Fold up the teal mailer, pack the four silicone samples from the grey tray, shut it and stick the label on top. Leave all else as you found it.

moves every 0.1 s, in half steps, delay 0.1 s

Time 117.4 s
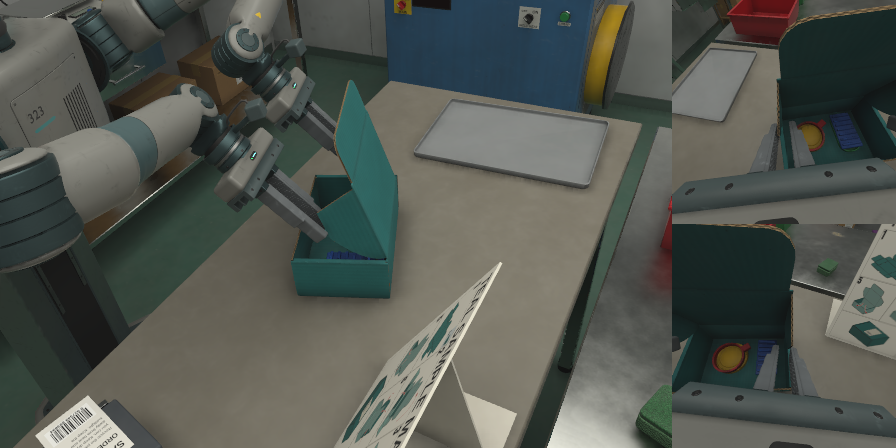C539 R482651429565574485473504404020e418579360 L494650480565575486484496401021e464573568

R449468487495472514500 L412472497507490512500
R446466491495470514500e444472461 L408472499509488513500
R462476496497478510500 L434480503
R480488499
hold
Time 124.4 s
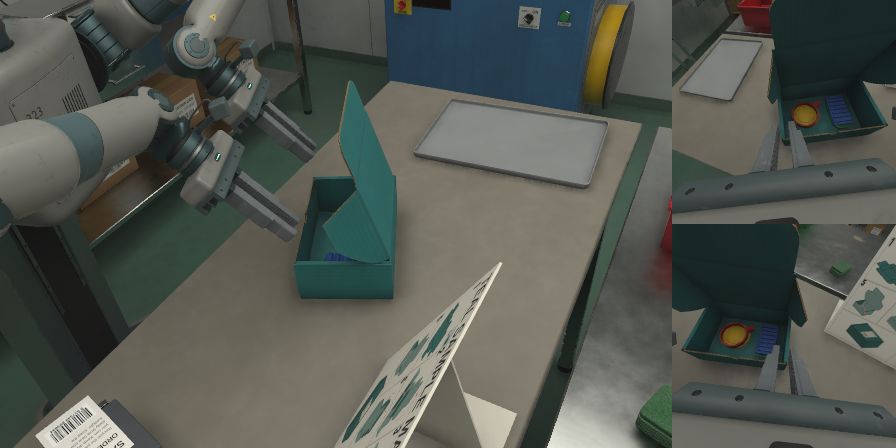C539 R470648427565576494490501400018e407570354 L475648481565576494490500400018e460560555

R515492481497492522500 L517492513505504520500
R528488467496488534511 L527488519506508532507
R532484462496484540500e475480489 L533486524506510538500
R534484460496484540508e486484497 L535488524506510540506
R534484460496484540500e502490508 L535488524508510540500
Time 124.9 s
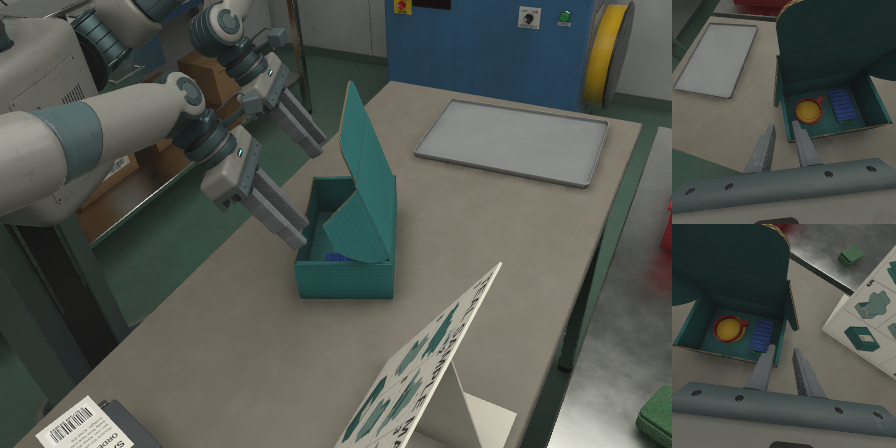C539 R475647422550587496498497400042e403568352 L480647484550586494486502401038e459561565

R536484470498486536500e519496519 L537486516506508534500
R540482492499492526500 L542480500505506524500
R546478510497496516497 L547478488503502516500
R547478520495500510500 L547476480503500510500
R549478525496500508500 L547476478504500508496
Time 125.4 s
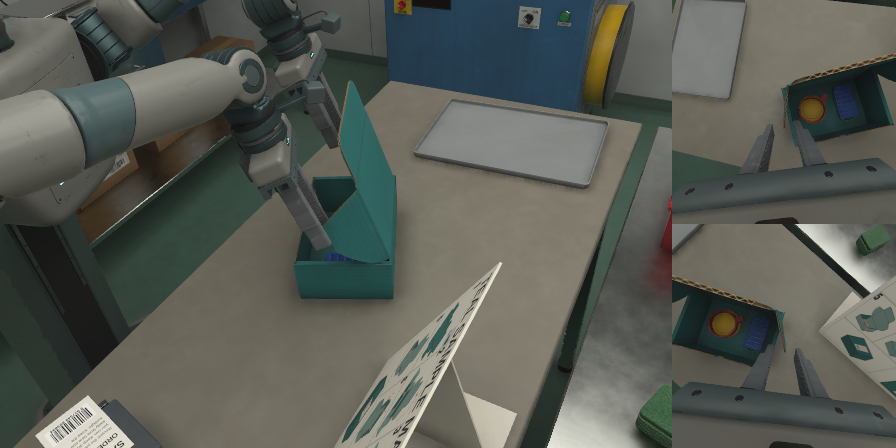C539 R484643418531595498506496400039e406565356 L489644485531595497481502402038e459564571

R549478525496502508500 L547476476504500508500
R541482520496502508472 L541482482504498508475e510502462
R525488513 L527488489
R510494509500506504500 L510494495500496504500
R499496510504512502500 L498496492498492502500
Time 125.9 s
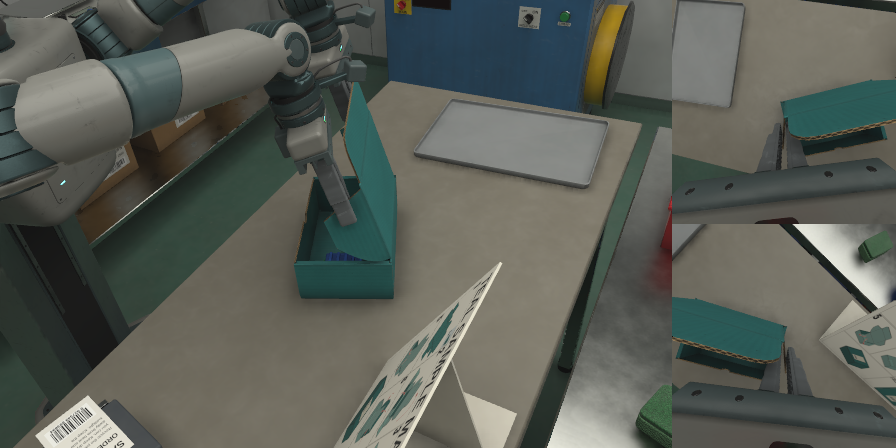C539 R493640422525597495505493400011e415564366 L498640481525597499482504402009e461564564

R495498514508520500500 L495496490494486502500
R495500518510524499500 L495498488492482500500
R497500518512530499496 L497498488490478499503
R497498518516538499500e504498508 L497498488488470499503
R499498514514536499495 L497498490490470501488
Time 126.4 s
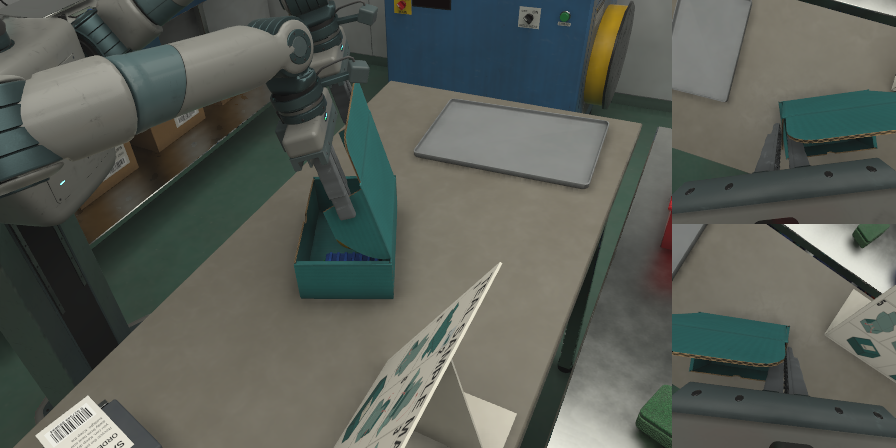C539 R493640425524597497489500401003e416564367 L498640479524597497493499400012e461564563

hold
hold
hold
R498498500 L498498502498498500500
hold
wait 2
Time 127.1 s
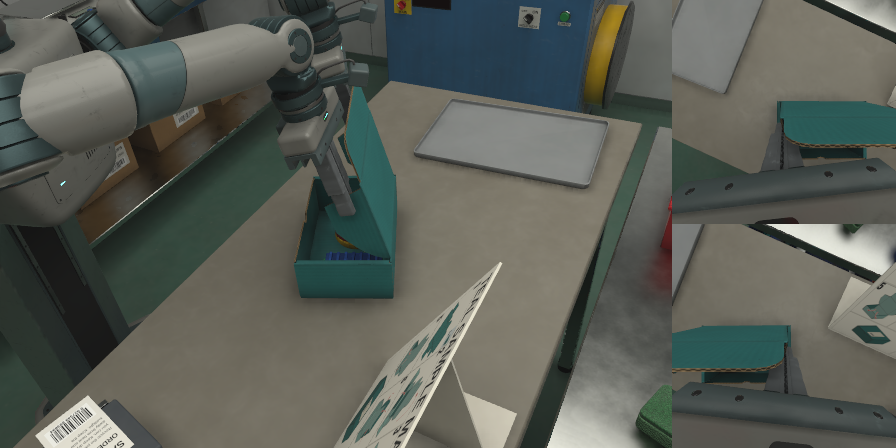C539 R493640427524597498476504403002e416563369 L498640477524597497505496400002e461564561

R488506501499502488500 L488506501499498488500
R480512503497502476500 L478512503497498476500
R470520504496500466500 L470520504498498466500
R468522504496500464500 L468522504498500464500e490480499
R470524502496498464500 L470524504498502464500
R472524503494496466500 L472524505500504464500
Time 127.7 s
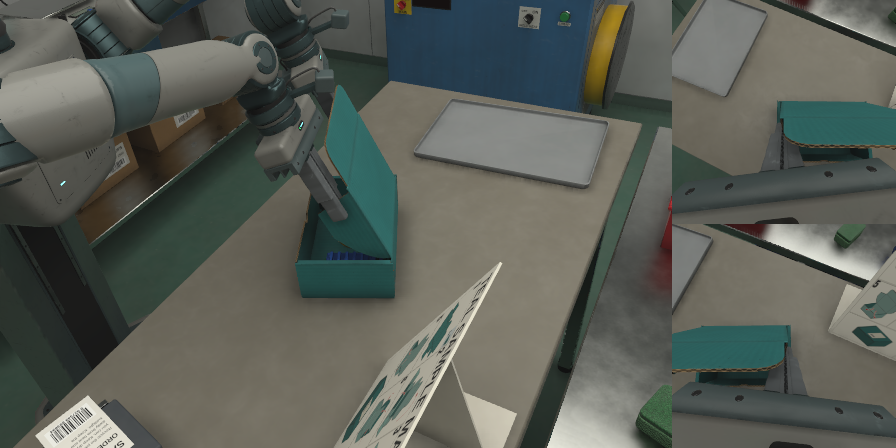C539 R489643427540591496477506403002e411561364 L494643478540591496505494400002e460561563

R474526501492490466500 L474526507502508464500
R476528499488488465500 L476528507506512464500
R476528497486486465500e505524488 L478528507508514462500
R478530497486488465500 L480530507508512462500
R480530499488492467500 L480530507504508464500
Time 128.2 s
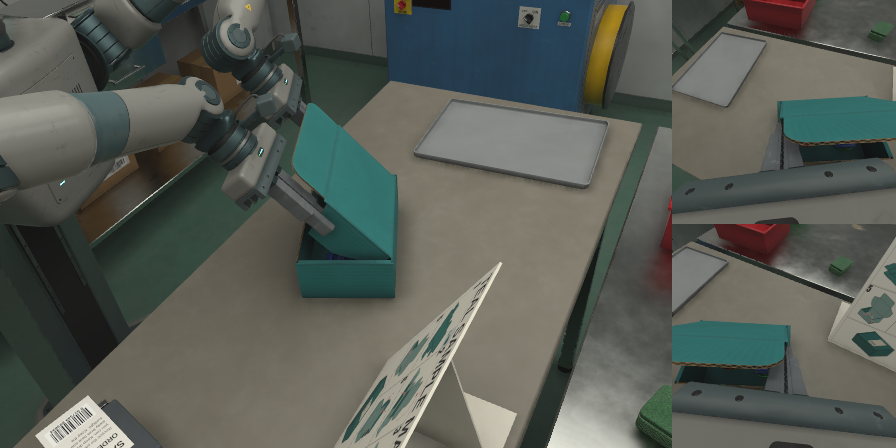C539 R484649427564577494485505401002e409564359 L489649479564577494496495400002e460559558

R482532501492496466500 L482532505500504464500e522530431
R486532503496500466500 L486532503498500464500
R488534503498500466500 L486532501496500464500
R490530503498500468500 L488530501498500468500
R492528506497500472500e546524542 L490528501498500470500
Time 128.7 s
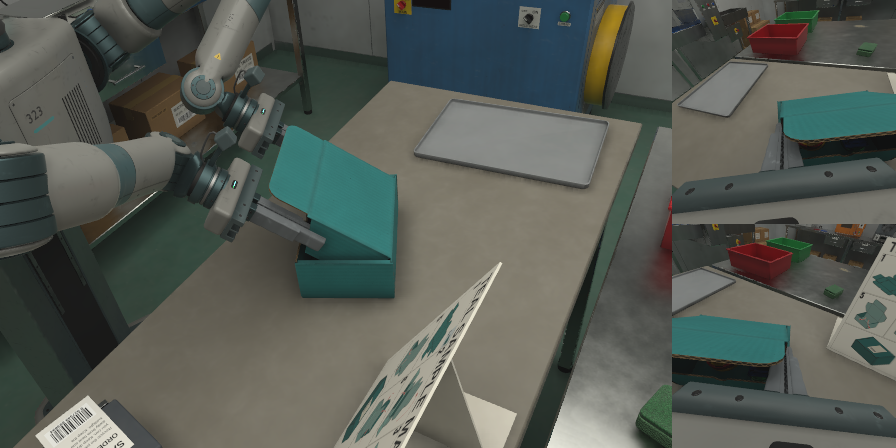C539 R481656427582557492489502401002e416576359 L486656480582557492492498400002e464566543

R494520502497502478500e546458582 L492522502497500476500
R496510500e534436584 L494514502
L496506502498500494500
hold
R498496500500500504500 L498498500500500502500
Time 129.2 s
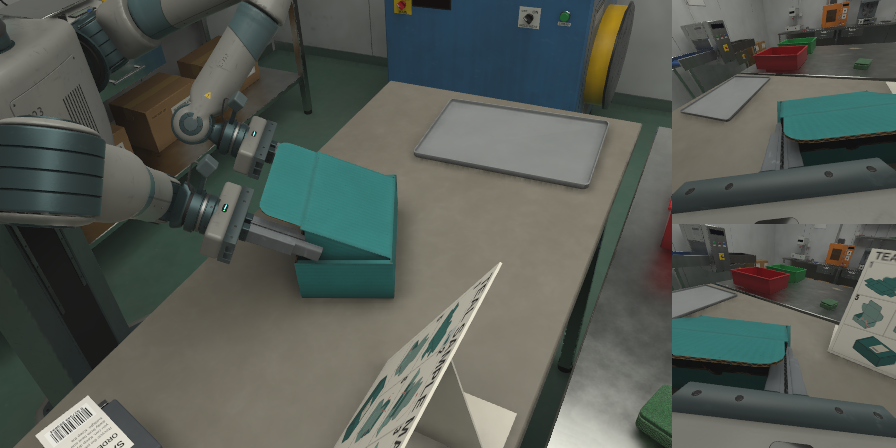C539 R480660427590543491489502401002e424575370 L485660480590543491492497400002e467575532

R500490500501500514500e477484479 L500488500501500512500
R504480502503500524500e460476464 L504478500503500522500
R506470502502500530500e448468455 L506470500502500530500
R506470502502500532500e450470459 L506468500502500532500
R508468500502500532500e456470470 L508468500504502532500
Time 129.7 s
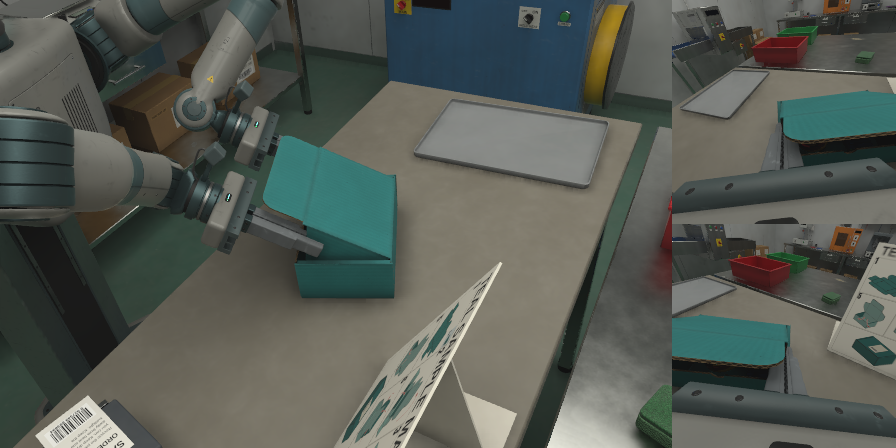C539 R480657427585553492489502401002e418570365 L485657480585552492492498400002e465569539

R510470501500498532500 L510468501504502532500
R512470499500498530500 L512470501504502532500e473456561
R510472501499498526500 L510472501505502528500e477468551
R508480500499498516500 L508480500503502518500e486480533
R502488502500498506516 L502488500502502508516e495494516
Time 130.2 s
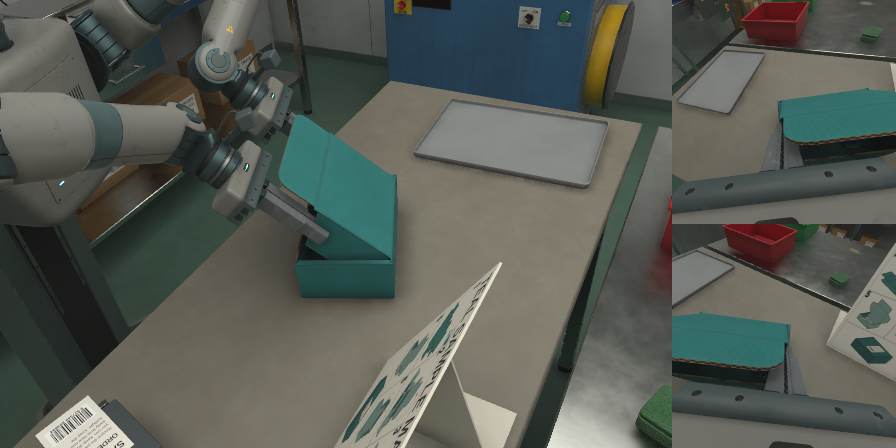C539 R483651426569572494490501401002e409560362 L488651480570572494491500400002e460559554

R500494502 L500494500e500498504
hold
hold
R492496500500502500500 L490496501
R470492502500502504500 L470492504500500504500
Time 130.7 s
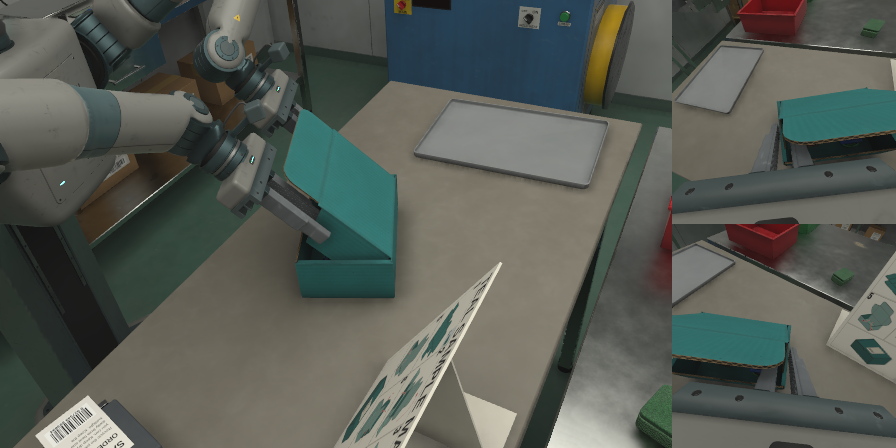C539 R483650427567574494491500400018e408558363 L488650480567574494490500400018e459557556

R448486505500500506500 L448486505500500506500
R432482506500500508500 L433482509500500508500
R434482507500500508500e474476497 L434482507500500508500e484476495
R456488506e484482499 L456488506
R478494503e492490502 L478494503
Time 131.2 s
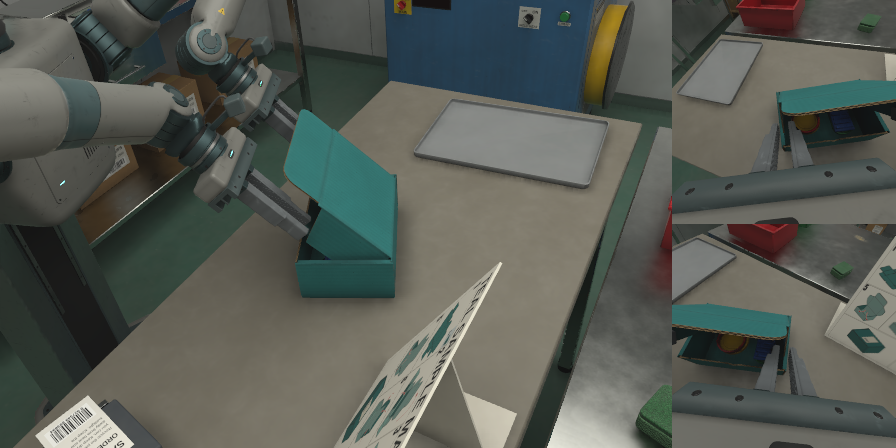C539 R474647427564577494490500400018e404555362 L479647481564577493490500400018e457554556

Re498498500
hold
hold
R493494478 L496496532
R486486455500500500494 L503496564502500502496
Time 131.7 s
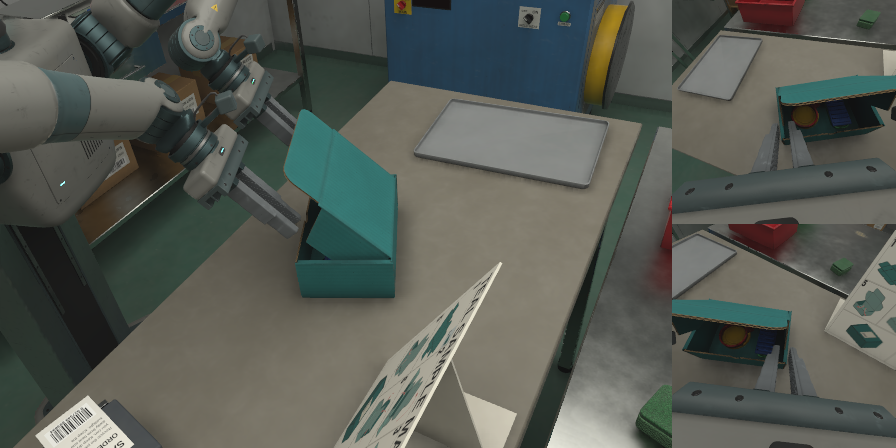C539 R471647428563578494490500400018e403553362 L476647481563578493490499400018e456553556

R479456441502500504500e432514430 L535498590501500514500
R473426449501500510489e419496440 L571504590503500528491
R473398471501500516500 L611512558504498540500
R478388497501500520495 L633518521504500546492
R483396527501500520500 L641520489503500548500
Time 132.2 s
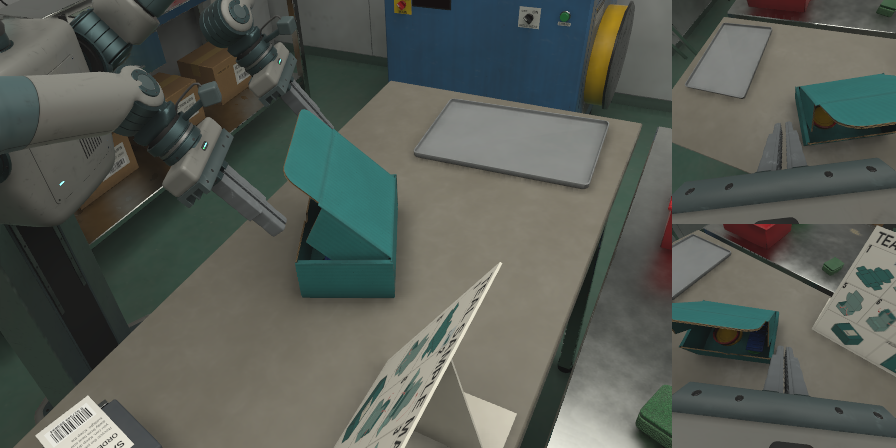C539 R467634418558581495490500400000e387550352 L489648496549587496491500400000e455560578

R487412549503500520500 L635518475504500546500e549554444
R490436568501500518500 L620518462504500542500e555554413
R498462580501500518500 L597520443504500540500e554556389
R502484586501500516500 L576524424502502538500
R505498592501500514500e558476579 L549526404502502538500
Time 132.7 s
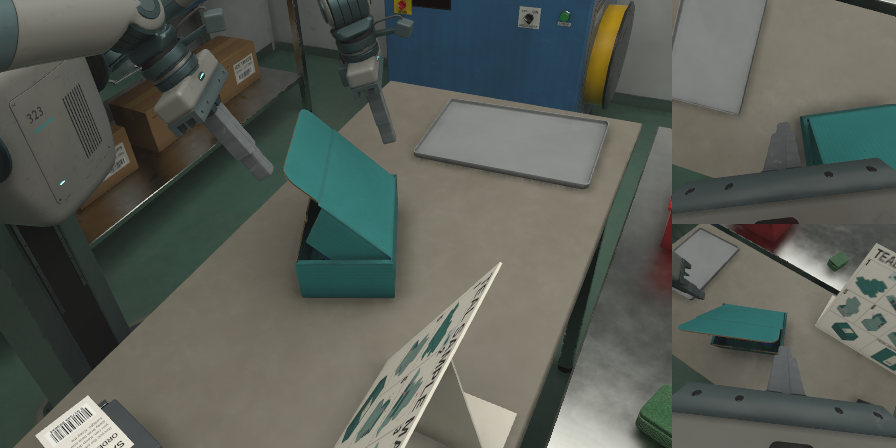C539 R465620428547588495490500400000e388542361 L514652490520598498491500400000e463569566

R505504592e556478581 L524528391504502538500
R505504594502500506500e552480581 L502528380504500536500
R502502582e544486568 L487532373502500530500
R503502566e535492556 L481538369503500524500
R508510544 L478544385501500516500
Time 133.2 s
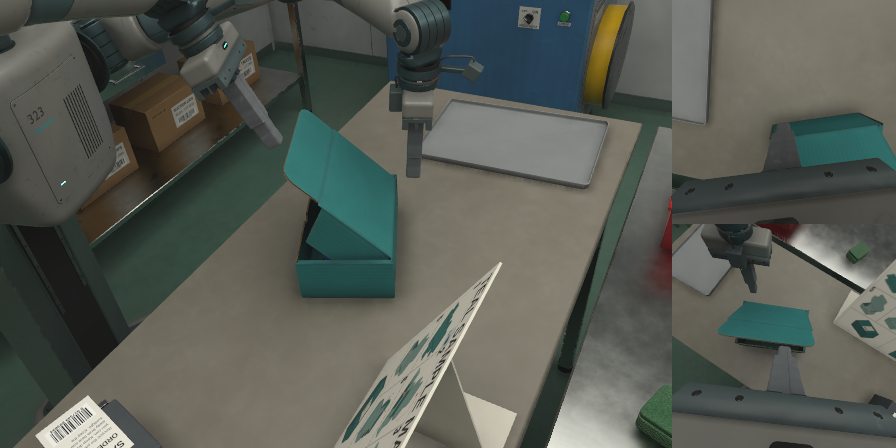C539 R467620447540591496490500400000e399536378 L520658468492600500491500400000e470584533

R519520523 L477548411
R522528509 L475540447
R516526503 L471524478
R504522502 L472508495
R494520502 L482498503
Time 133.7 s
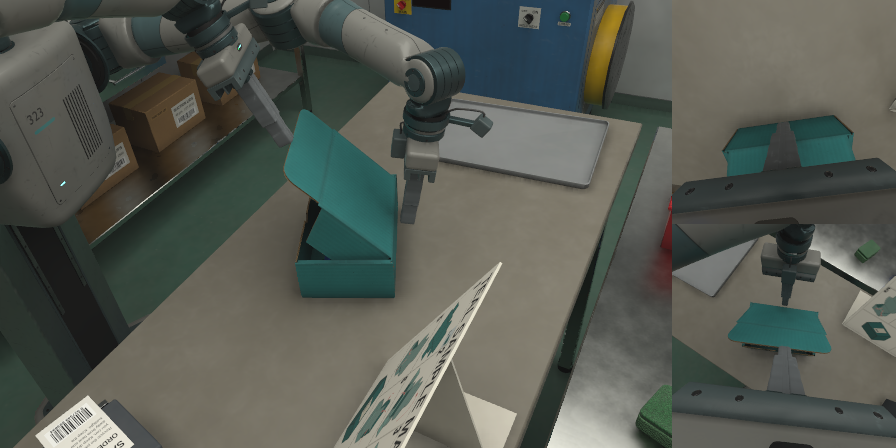C539 R470624452540592496490500400000e404538383 L515667450484599502491500400000e468594513

R490518501
hold
R500512500
hold
hold
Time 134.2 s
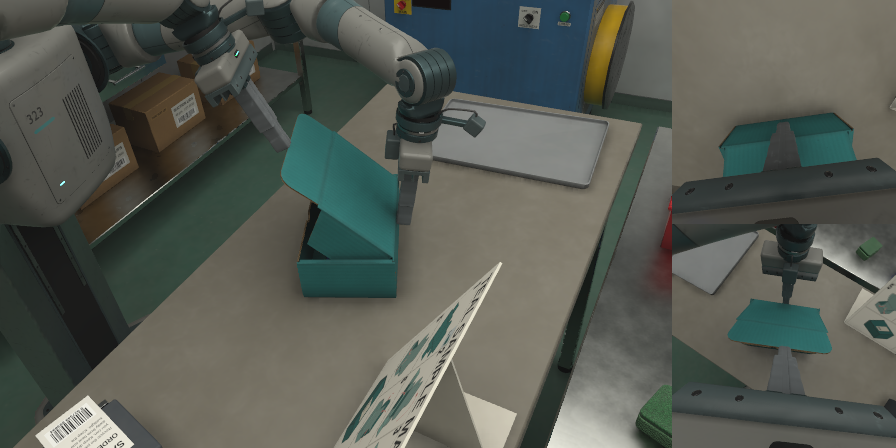C539 R468626453540591496490500400000e405538383 L514667451486599501491500400000e469593515

hold
R502516500 L490500501
R498528502
R494542502
R496552502e522514507
R500560502
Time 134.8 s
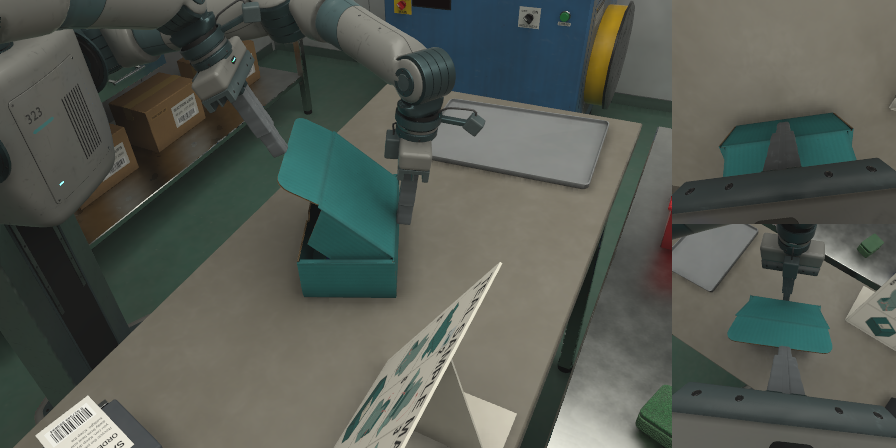C539 R466629453540591496490500400000e405538383 L514667451487599501491500400000e469593515

R506562500
R508558500
R512552499
R520546499
R528540497
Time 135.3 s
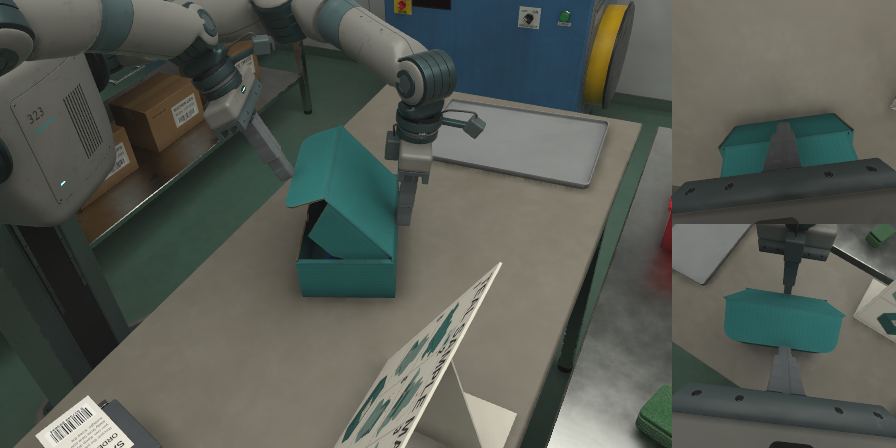C539 R468641453540592496490500400000e411542385 L514667451485599501491500400000e469593515

R532532498
R534524498e524522507 L496496502
R532520498 L496484502
R528518497 L498470502
R518512499 L498472502
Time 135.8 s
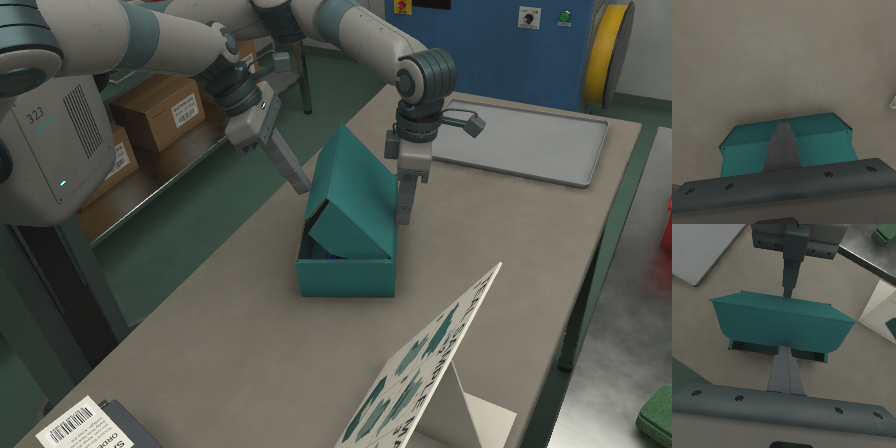C539 R475648452540592497490500400000e416547386 L514666451485599501491500400000e469592515

L498482502
hold
hold
hold
L484484503
R498500502 L468466504e499472518
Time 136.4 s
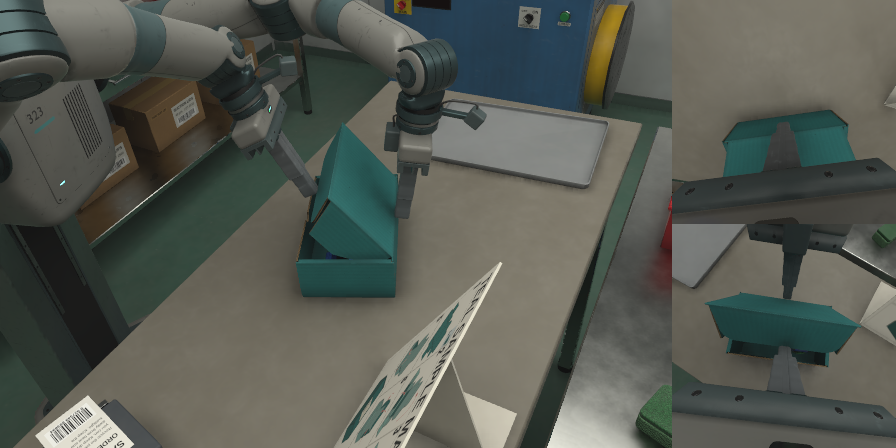C539 R476649452540591496490500400000e417548386 L514663451484599501491500400000e468591515

L450442507e496448530
L439424509
L437418509
L440422507
R498502502 L450454505
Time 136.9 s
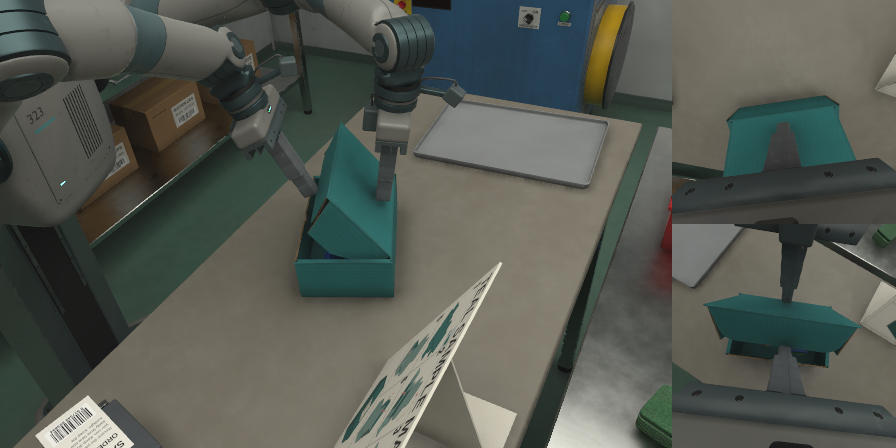C539 R476649452540591496490500400000e417548386 L505652452485599501491500400000e467580522

R496508502 L460486506
R490524501 L466514504
R484540503 L468524504
R480552503 L472528503e504506506
R482550503 L474528503
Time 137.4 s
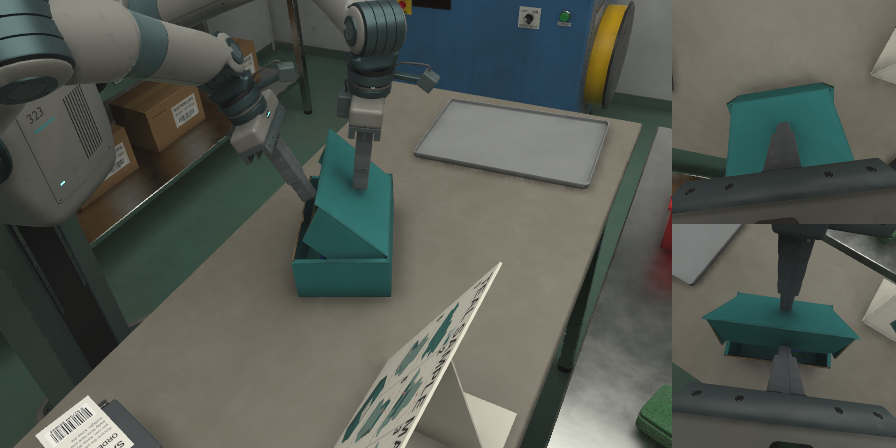C539 R475652452540592496490500400000e418550387 L496648452485599501491500400000e467576527

R486542501 L478528503
R490532501 L480528503
R492522502e510510505 L484530503
R490516501 L486530503
R482504501 L486532503
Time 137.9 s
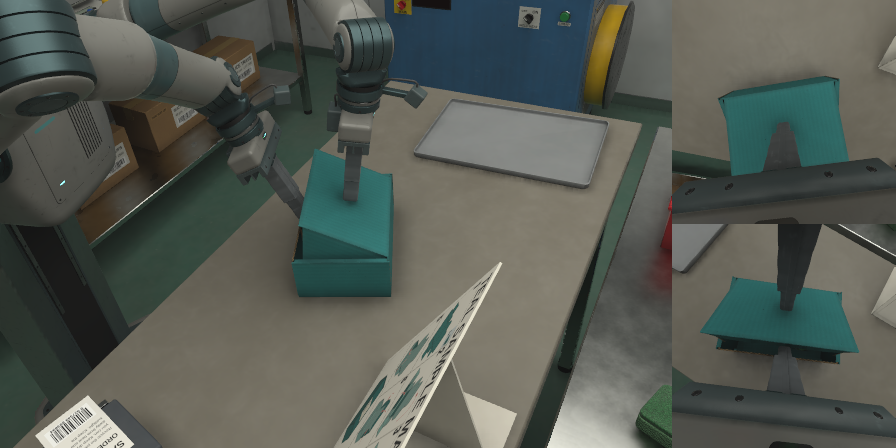C539 R472661453540591496490500400000e422554388 L492654453485599501491500400000e467577529

R474492503 L488534503
R462480504 L490534501
R458476506 L492530502
R466480504 L496526502
L496522502
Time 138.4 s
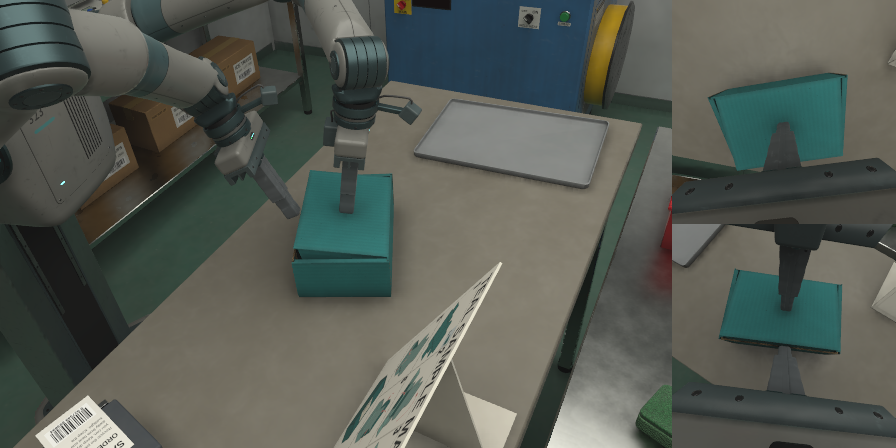C539 R467660453540591496490500400000e420551388 L490661453485599501491500400000e469580530

L498516502
hold
hold
R496492500 L498492502
R494484500 L496474502500500500525e496488494
R492478502 L498448502e492474492
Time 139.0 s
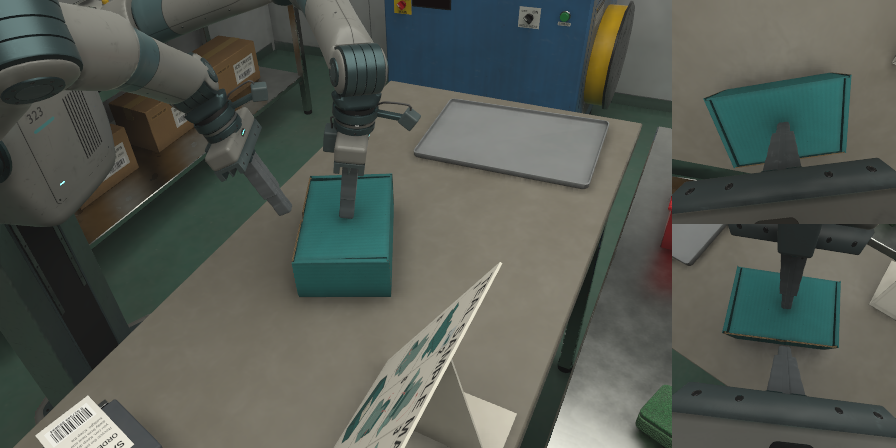C539 R464659454540591496490500400000e419550388 L490663453485599501491500400000e469581530

R490476501 L498428500500500500500e488466493
R492482502 L498440500
hold
L500490502
L500498502
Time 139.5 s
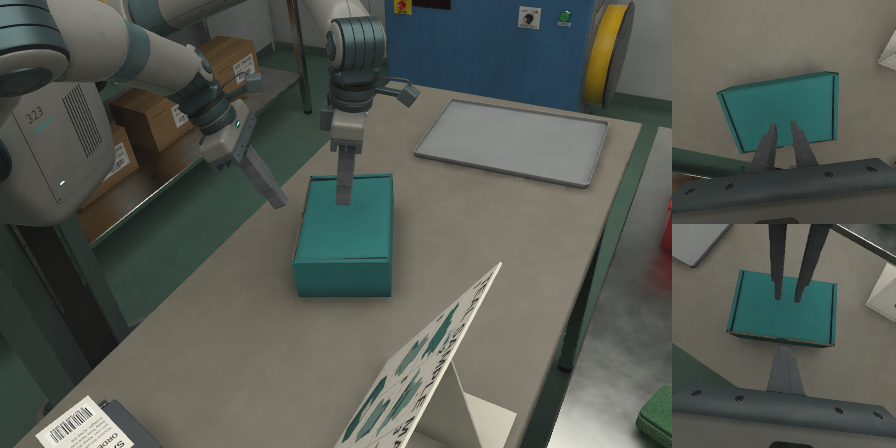C539 R463655454540591496490500400000e417548387 L490653453485599501491500400025e467575530

hold
R496498502
hold
hold
hold
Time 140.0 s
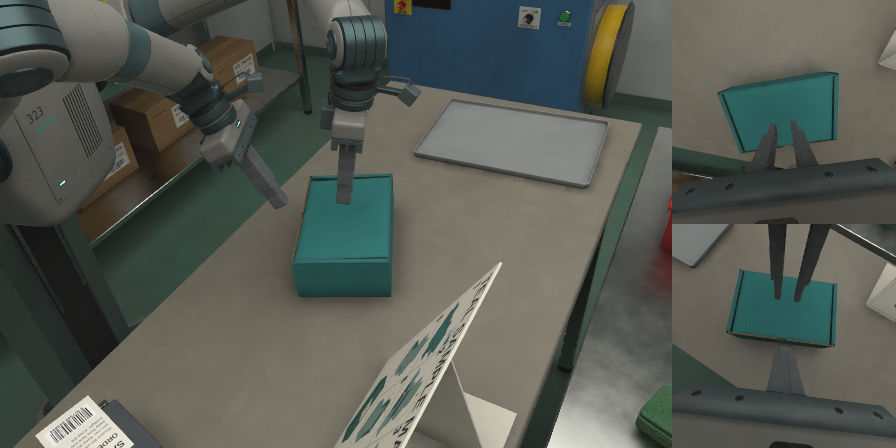C539 R463655454540591496490500400000e417548387 L490653453484599501491500400025e467575530

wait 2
B497501496
B489504483
B478508466
B468512450
B460515439
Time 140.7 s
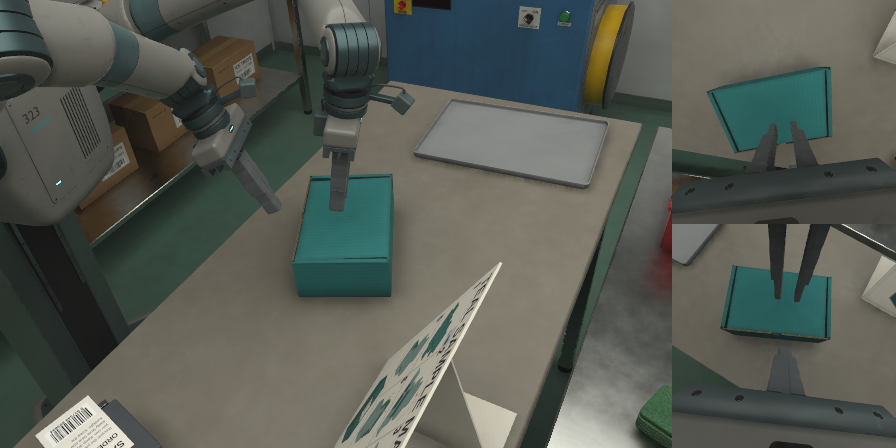C539 R458656450540592494485500401000e408547386 L485653448484599502486500401025e465575527

B456517432
B456517432
B461516437
B468513448
B477509463
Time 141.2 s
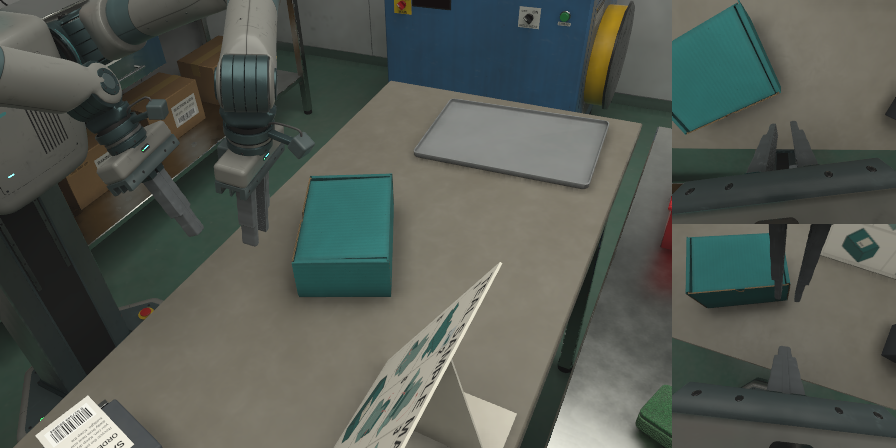C539 R426655437538591485463501407000e364548386 L452652429486599506464500407025e452575510

B488504481
hold
hold
hold
hold
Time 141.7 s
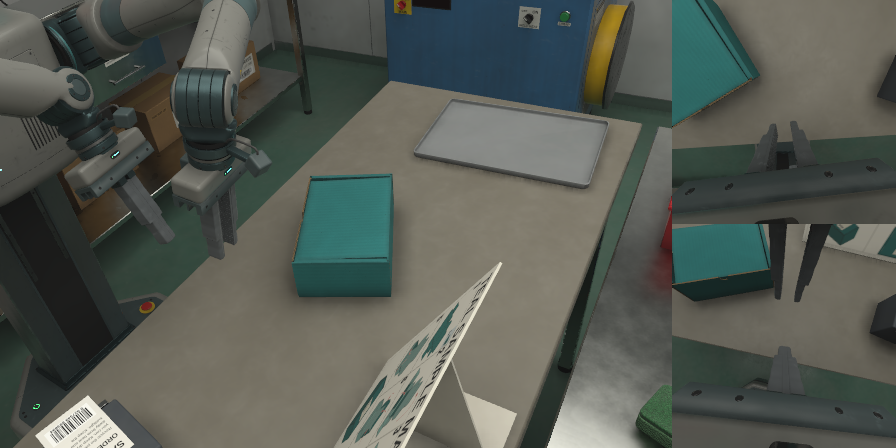C539 R418655434536592483457500410000e351548388 L443653425486599507457500410025e448576505

hold
hold
hold
hold
R503498480502504498500 L519500519500496498500
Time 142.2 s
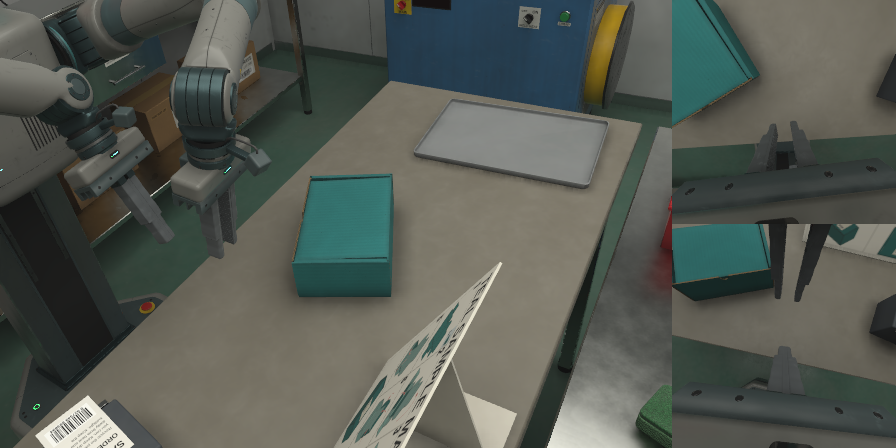C539 R417655435537591483457500410000e351548388 L442653425486599506457500410025e447575505

R502496460504508494500 L542498538498492496500
R497494434511526485500 L571498562498488494500
R488494417517544475500 L588498575498486494500e530500570
R479494407522558469500 L598500583498484494500e530500576
R469494404524562465500 L602500585498484494500e528502578
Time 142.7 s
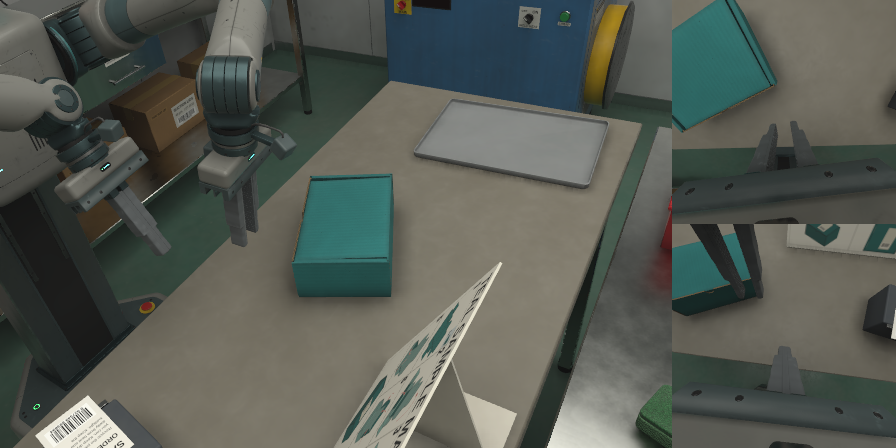C539 R417655426541590483446508416000e344550380 L452653433488599505463500407025e451575514

R461494406526564465500 L602500587498482492500e526506575
R459494410526564465511 L604500588498482492500e522508571
R457494410526564465500 L604500588498482492500e521512567
R457494410524564465513 L604500588498484492500e517512563
R461490408524564465500 L606500588498484492500e515512559
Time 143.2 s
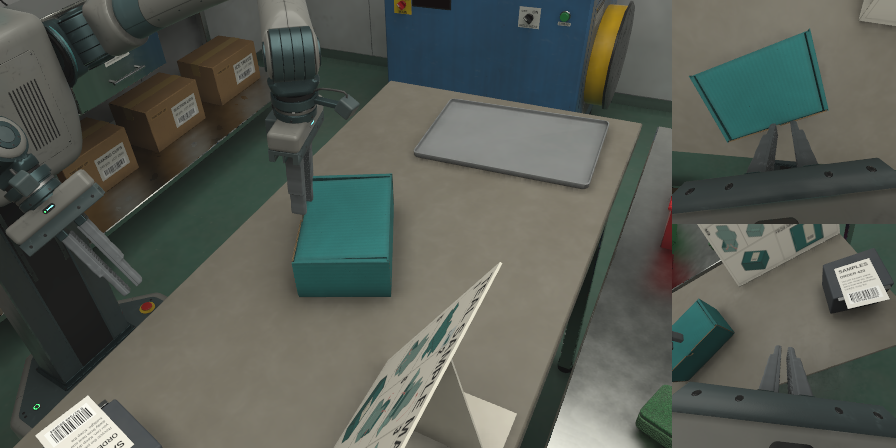C539 R410654406553581477421538452011e325560363 L475653451492600502475500403025e457575531

R465486408524564465511 L606500588498484492500e513514555
R471486406526564463500 L604500588498482492500e511514551
R473490406524564463511 L600500585498482492500e510516545
R471498404524564465500 L584500572500486492500e506514532
R467510404524564465506 L563500555500490494500e505512520
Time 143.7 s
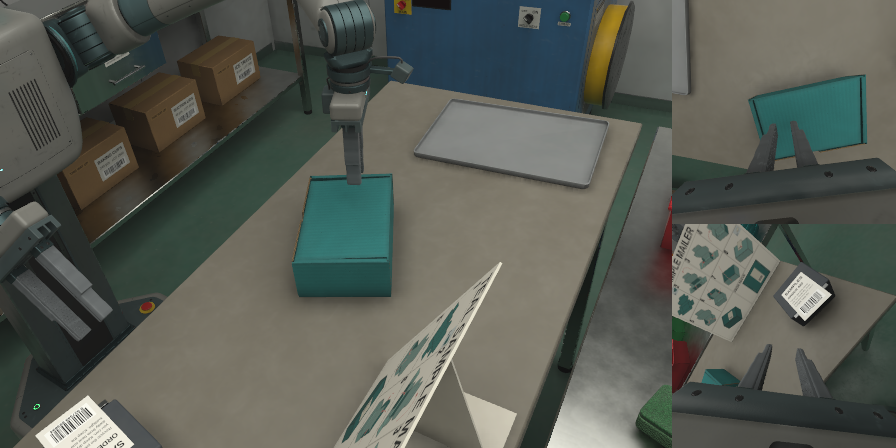C539 R403652386560572464423564500044e307573353 L497654469497600500487500401025e460577545

R467522404526562465500 L536500532500494496500
R469532408524560465500
R476530423515542477500
R485522441507522486500
R494510466e480514497
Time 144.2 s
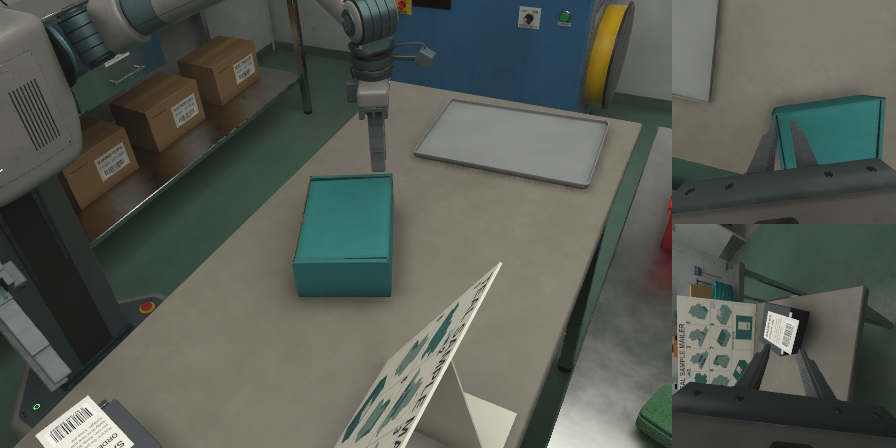C539 R396656366558565450449576541050e295588347 L506654476500600500492500400025e460579548

hold
R498500498500500500500
R500498502
hold
hold
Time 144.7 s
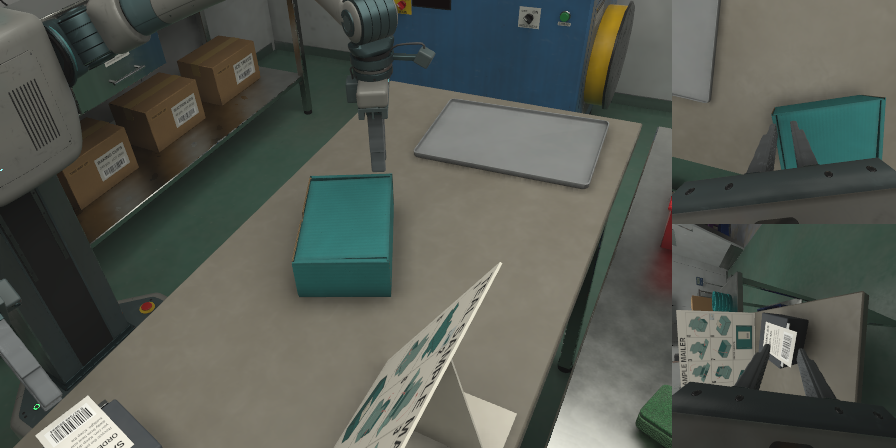C539 R396658361557564449452577543050e292590347 L506654476500600500492500400025e460579548

hold
R500508502
R502518502e516522499
R510520495e516528497
R517512487e512528497
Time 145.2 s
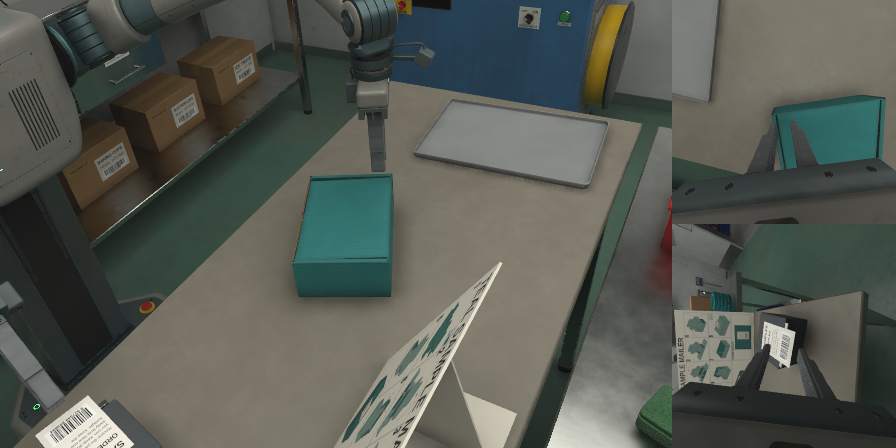C539 R396660361557564449452577543050e293591347 L506654476500600500492500400025e460579548

R519502483
R517496487
R510496493
hold
hold
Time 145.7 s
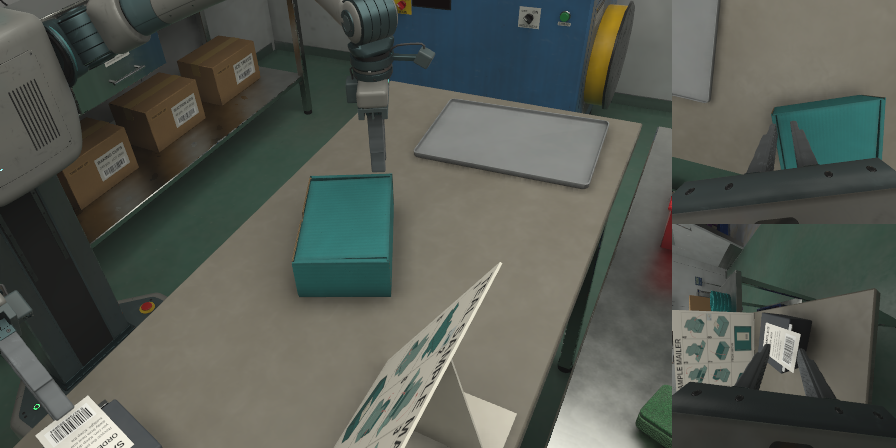C539 R400661358557564449452577543050e294594346 L506654476500600500492500400025e460578548

hold
R498496500498500500460
R498496502500500500460
R498498502500500500467
hold
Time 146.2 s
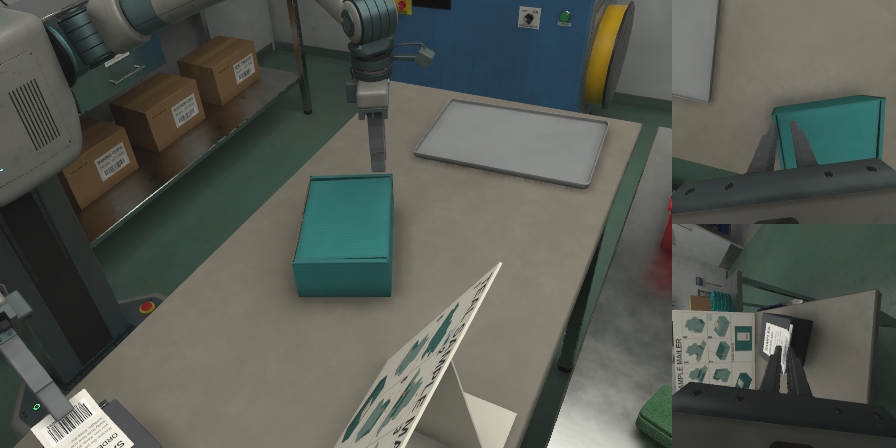C539 R400661358557564449452577543000e294594346 L506654476500600500492500400025e460579548

hold
R498498502
hold
hold
R500486500
R504474498
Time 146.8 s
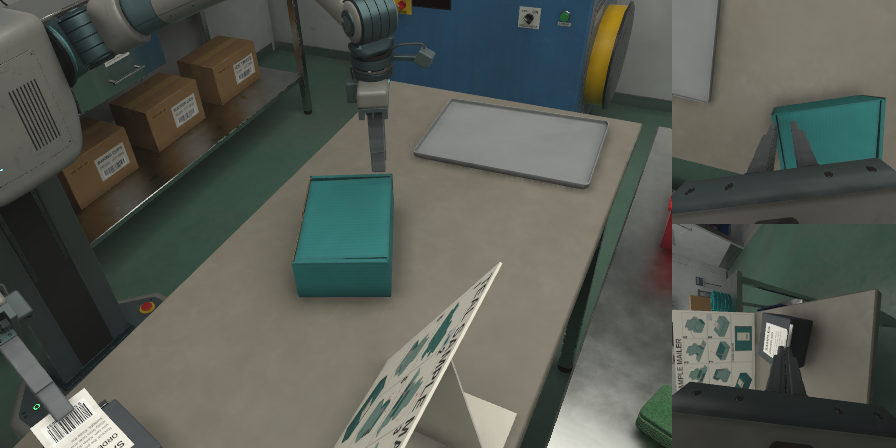C539 R400661358557564449452577543000e294594346 L506654476500600500492500400025e460579548

R506462494
R510458493
R513452491
R515444489
R517432487e500464508
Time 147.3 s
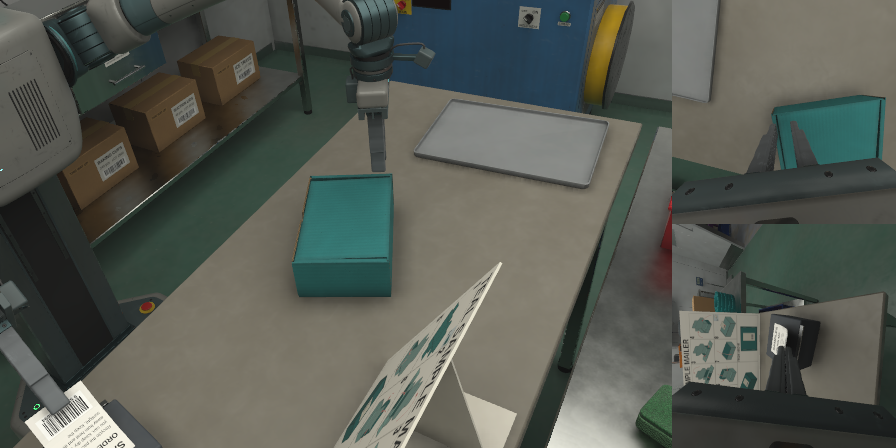C539 R401654357557564449452577543000e293591347 L506654476500600500492500400025e460579548

R517422489e501458510
R515428513498496500500
R518442543498492500500
R536460574498486500500
R563472591500484500500e585462516
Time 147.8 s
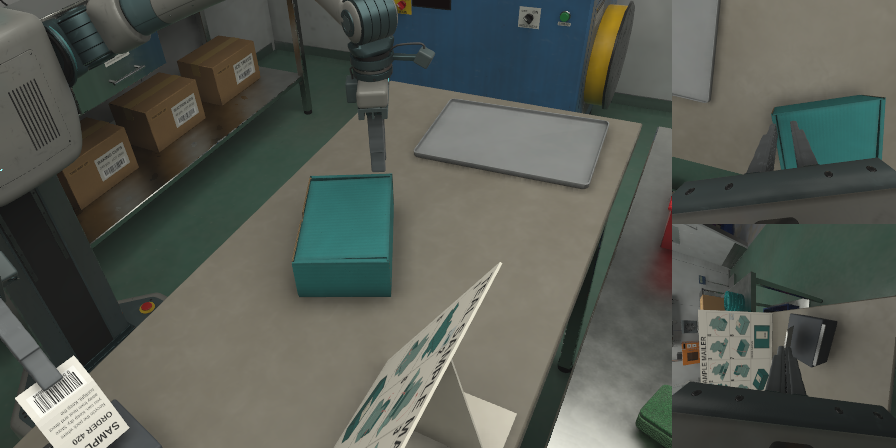C539 R405640357558564450451577542000e294583348 L506654476500600500492500400025e460578548

R585486601500482500500e609462522
R597494599500480500500e619466528
R601498599500480500500e619476530
R601498597500480500500e616484534
R601498597500480500500e614488538
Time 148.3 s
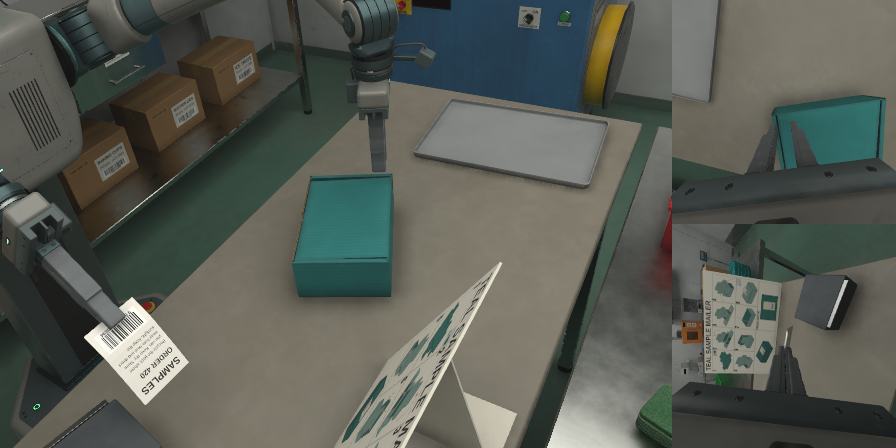C539 R422637377564564458446577535000e314576353 L506654476500600500492500400025e460579548

R601498595500480500500e608492540
R601498595500478498500e604496543
R601500595500478498500e602500547 L498498502
R601500595500480498500e599502551
R601498595500480500500e597504555
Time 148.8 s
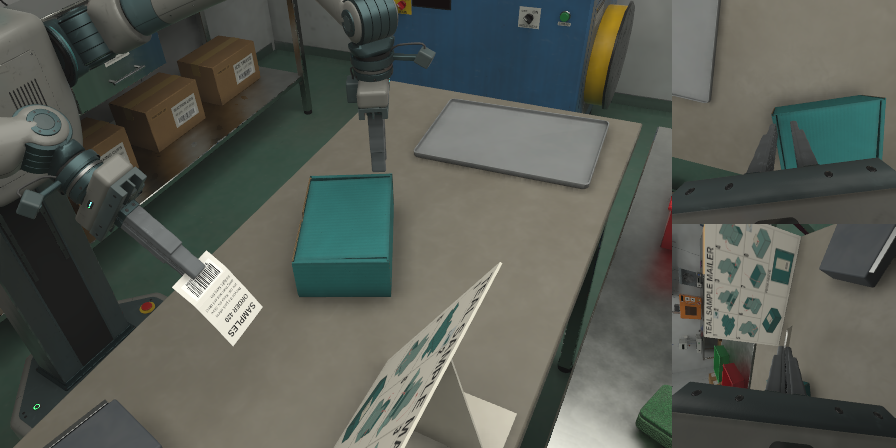C539 R444637397569564467441576527000e337573362 L506654476500600500492500400025e460578548

R601498595500480500500e593508557
R601498595502478498500e587510559
R601498593500480498500
R599498593500480498500
R597498595500480498500
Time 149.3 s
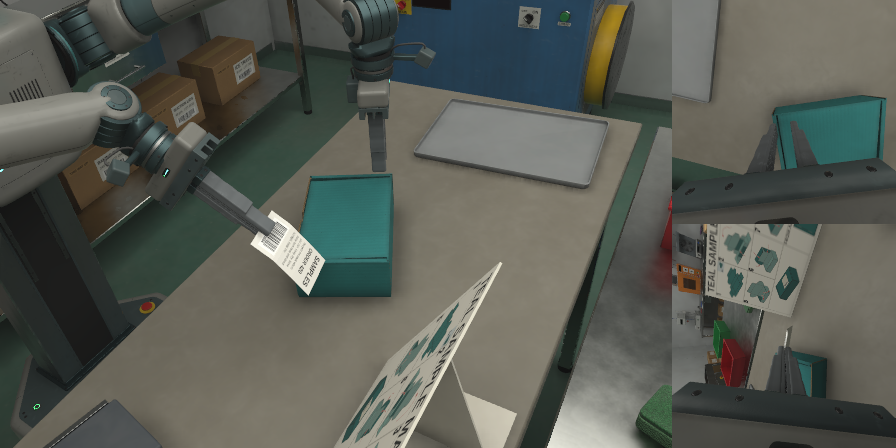C539 R467638416573565478438576518000e357573374 L506654476500600500492500400025e460578548

R593500599500478498500e576518570
R576504610500478498500
R556508617500480498500
R531508604500484498500
R514506581500488498500
